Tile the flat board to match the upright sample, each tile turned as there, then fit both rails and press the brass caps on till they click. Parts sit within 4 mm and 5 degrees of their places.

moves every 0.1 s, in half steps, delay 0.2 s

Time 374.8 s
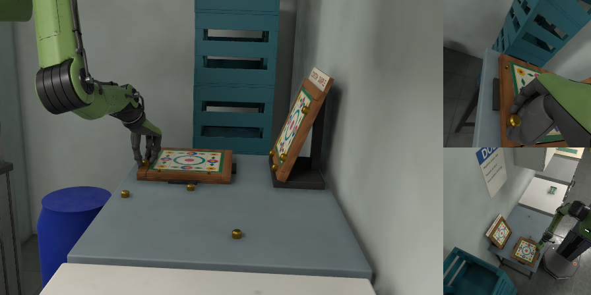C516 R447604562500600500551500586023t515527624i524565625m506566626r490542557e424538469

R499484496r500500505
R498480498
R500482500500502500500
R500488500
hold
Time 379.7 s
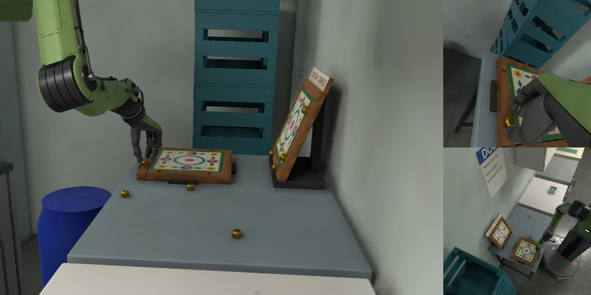C516 R447601561500600500551500586026t515526624i524568626m506567625r490540566e426537468

hold
R500504500
R500502500
hold
hold
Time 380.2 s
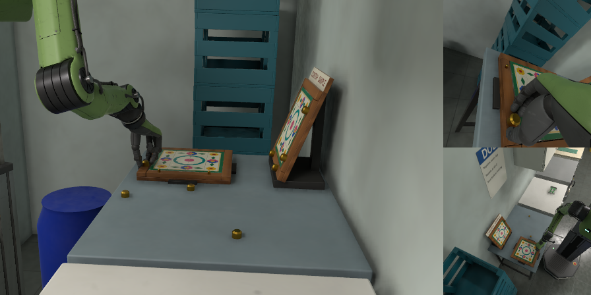C516 R447604561500600500551500586026t515526624i524568626m506567625r490540566e424538469

Rt500506500i500494500m500495500
hold
Rt500506500i500494500m500495500
Rt500502499i500498499m500499499
Rt500505499i499496499m500498499r500500498
Rt500504499i499497499r500500497
R500498500
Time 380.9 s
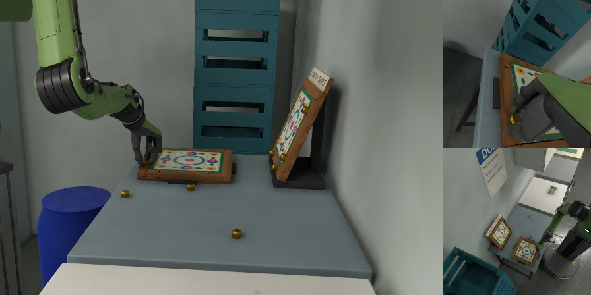C516 R447604561500600500551500586016t515531624i524562626m506563625r490540566e424538469

R500494500t500504499i500497499r500500497
R500492500m500498499
R500492500t500505499i500496499m500497499r500501498
Rr500501498
Rt500506498i499496499
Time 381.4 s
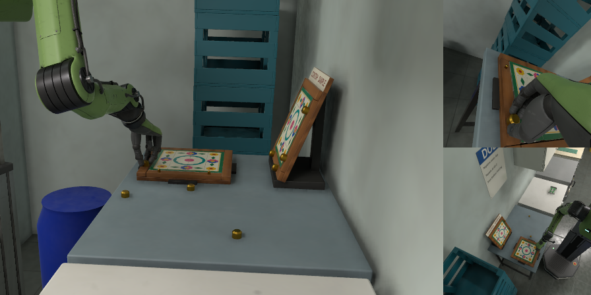C516 R447604561500600500551500586015t515532624i524562625m506562625r490540561e425538469

Rt500506498i499496499r500501498
Rm500497499
hold
Rt500503500i499498500m500499500
Rt500499500i500501500m500501500r500499501
Rt500498500i500502500m500502500
Rt500497500i500503500m500503500
Rt500496500i500504500m500504500
Rt500493500i500508500m500507500r500500502
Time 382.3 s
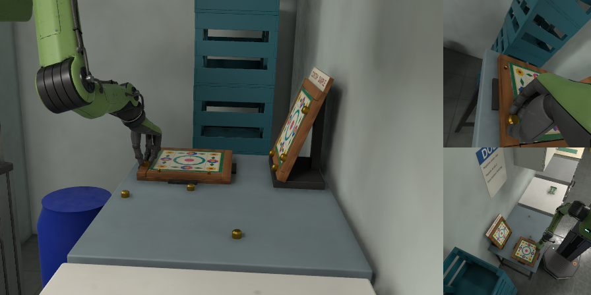C516 R447603561500600500551500586017t515531624i524563626m506563625r490541559e425538468

Rr500499504
Rt500495500r500499505
hold
Rr500500503
R498496500
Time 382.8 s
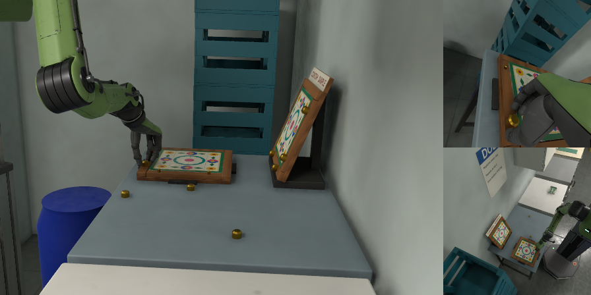C516 R447603561500600500551500586032t515524624i524571626m506570625r490540564e425538468

R498488500
R498480500
R500476500500502500500
R508478489502502500500
R521488471506500501500
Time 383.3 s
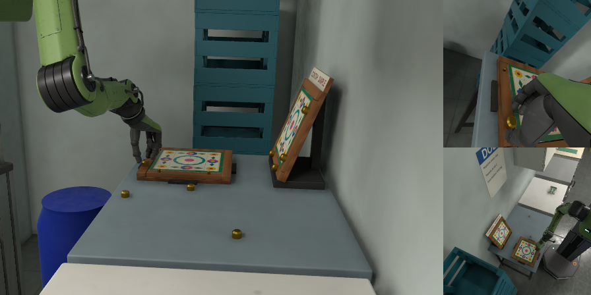C516 R447600561500600500551500586033t515523624i524571626m506570625r490540566e426537468

R540496449510496502500
R558500436511492506500
R573498432512490514500
R583502434507486521500
R586504438502484525500
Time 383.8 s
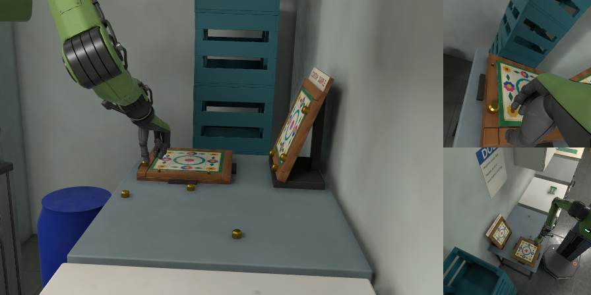C516 R456598550497600507549495587033t515523624i524571626m506570625r490540566e442523459

R588506441500486526500
R584504438498488526500
R580502429498490524500
R573502420499494520500
R564502415500496516500
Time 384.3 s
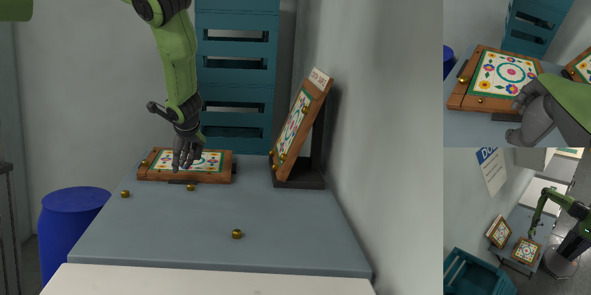C516 R477599534475597507538503592033t515523624i524571626m506570625r490540566e471494466

R552500409500500512500
R545500406499502508500
R537502400499504506500
R530502399497506504500
R523502402498506502500
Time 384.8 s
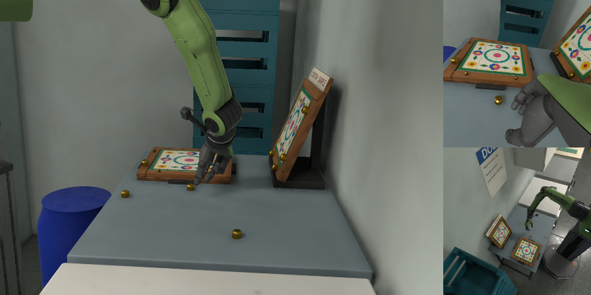C516 R491599511463593506536508593033t515523624i524571626m506570625r490540566e474490467

R517502416498506500500
R511500441
R504500472
hold
hold
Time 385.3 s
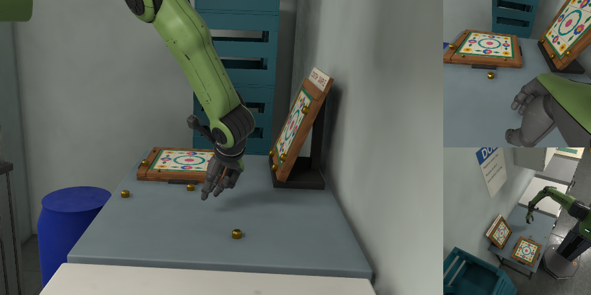C516 R496599491463593507541509591033t515523624i524571626m506570625r490540566e469493462

R500500500
R500490500e500490500
R500476500e500476500
R500464500e500464500
R498466500e498466500
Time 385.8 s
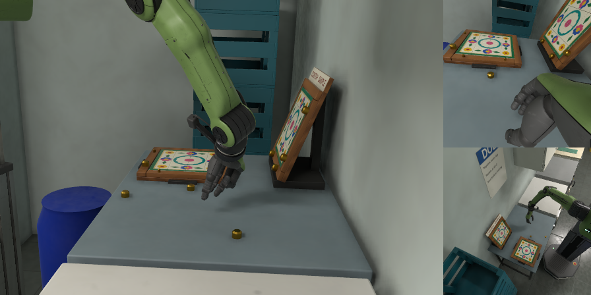C516 R496598491463592507540510591033t515523624i524571626m506570625r490540566e469492462

R498480502e498478498
hold
hold
R511506481499504496500
R522512461498508490500
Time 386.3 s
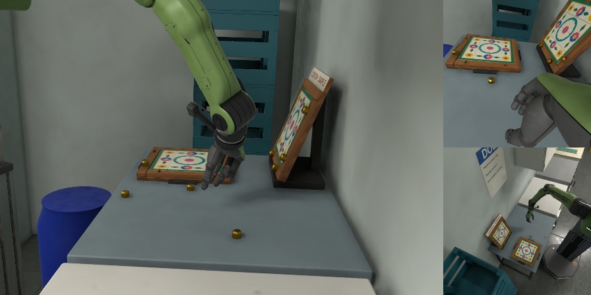C516 R496593491463593507540510591033t515523624i524571626m506570625r490540566e469486462

R531518442496512483500
R537520433497514479500
R541520427495514479500
R541518429493514479500
R536516437493514479500
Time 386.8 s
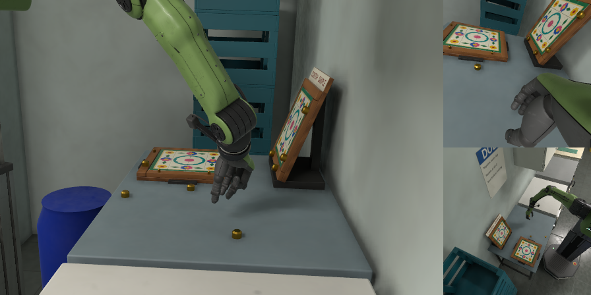C516 R503597478474596507549506587033t515523624i524571626m506570625r490540566e465491460

R526514447495512481500
R515508468
R506504487
hold
hold
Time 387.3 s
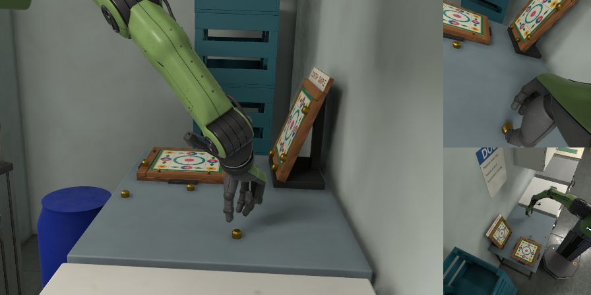C516 R511600466489599505557502582033t515523624i524571626m506570625r490540566e460500460

hold
hold
R500514500497500493500
R500530502494502487500
R498542502494504487500
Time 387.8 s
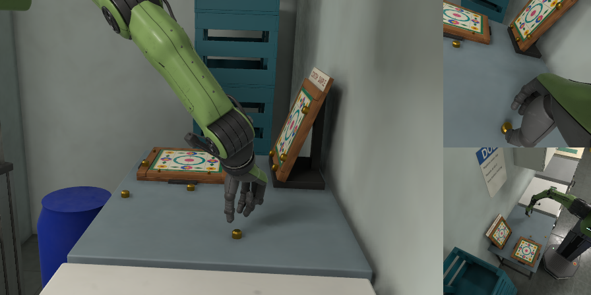C516 R511600466489599505557502582033t515523624i524571626m506570625r490540566e460500460

R498540502494506487500
R498534500496504489500
R500522502497504493500
R500512502498502498500
R502504500
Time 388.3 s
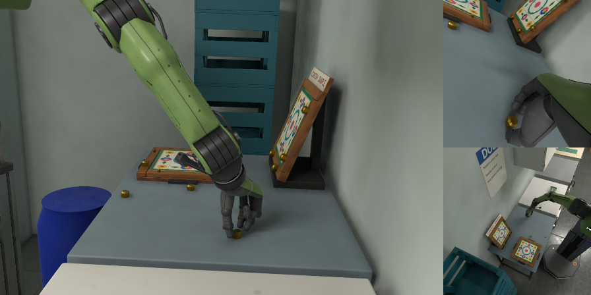C516 R511609466500600501560500580033t515523624i524571626m506570625r490540566e456506462

hold
hold
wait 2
Rt500505500i500493499m500496500
hold
Rm500496500
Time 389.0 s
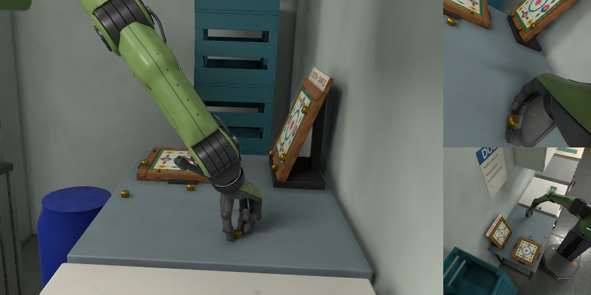C516 R511610466500600500560500580033t515523624i524571626m506570625r490540566e455508462

Rt500504500i500496500m500496500
Ri500496500m500496500
Rt500504500m500496500
Rt500504500i500496500m500496500
Rt500501500i500496500m500496500
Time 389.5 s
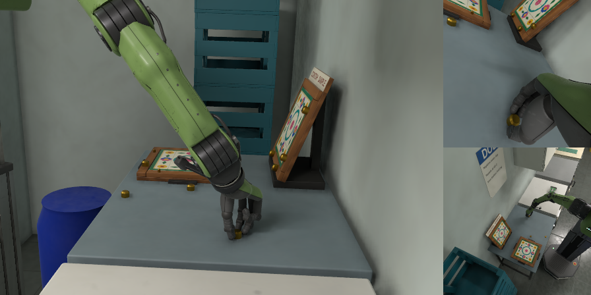C516 R511610466500600500560500580019t515529624i524563625m506564625r490540566e455508462

Rt500499500i499501500m500498500
Rt500505498i499499499m500499499
Rt501511497i499497499m500498499r500500497
Rt501513497i499495499m500497499
R498496500t501508498i499496499r500500497
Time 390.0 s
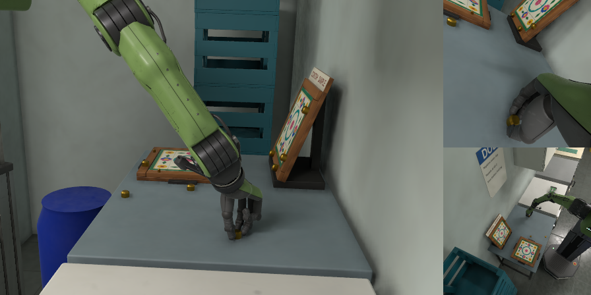C516 R511610466500600500560500580016t515530624i524561625m506561625r490540566e455508462

R500492500500498502500i499495498m500496498r500500497
R500484500501496504500r500500497
R502474500503496507500t501508498r500500497
R500464498505494509500
R500460500506494511500t501509498r500501497
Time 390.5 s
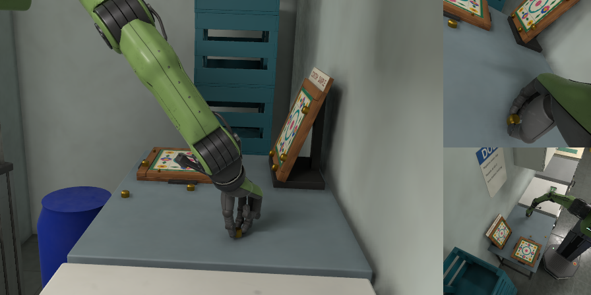C516 R511609466499600500559501580014t515532624i524561625m507561625r490540561e456506461

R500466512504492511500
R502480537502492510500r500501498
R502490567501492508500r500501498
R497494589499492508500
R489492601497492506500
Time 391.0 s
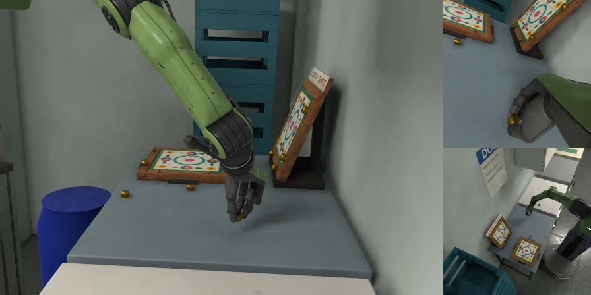C516 R511601469490599503555503584014t515532624i524561625m507561625r490541557e460499460

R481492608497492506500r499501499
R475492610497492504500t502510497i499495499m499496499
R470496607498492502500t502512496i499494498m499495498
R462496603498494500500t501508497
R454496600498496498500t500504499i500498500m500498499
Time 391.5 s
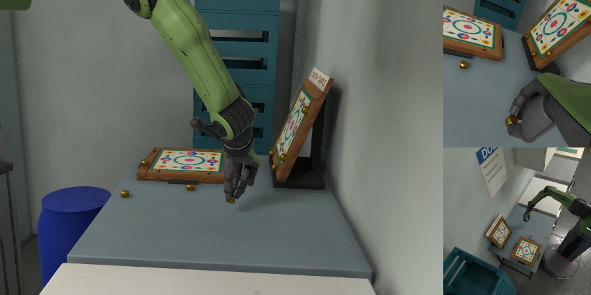C516 R508599494484599500548507587007t516537623i523559624m506559624r489543555e468490463

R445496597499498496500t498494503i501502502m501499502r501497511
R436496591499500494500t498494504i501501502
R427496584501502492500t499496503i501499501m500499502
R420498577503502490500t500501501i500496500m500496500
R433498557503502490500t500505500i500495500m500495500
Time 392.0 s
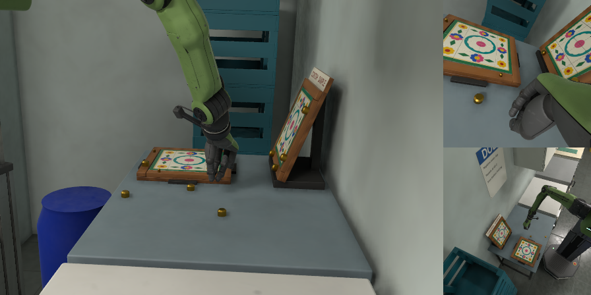C516 R496599519487599498546508589002t515539623i524557625m507556625r490540563e472487466

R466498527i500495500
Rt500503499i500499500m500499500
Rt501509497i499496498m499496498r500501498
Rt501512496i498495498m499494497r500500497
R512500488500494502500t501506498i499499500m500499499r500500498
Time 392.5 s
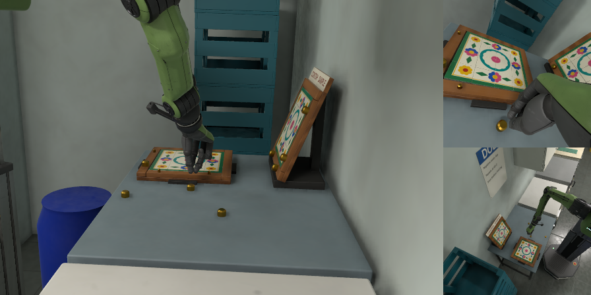C516 R483598530493600499547504588000t515541624i524552625m507552625r490540566e467493463

R527500470499484504500t500492500i500509500m500510500r500499500
R542502448501476504500t500481500i502516500m500515500r500500502
R551500431503472507500t500480501i501514501m500516501
R551498419503472505500i500512501m500512501
R545494414504474503500i499506500r500500501
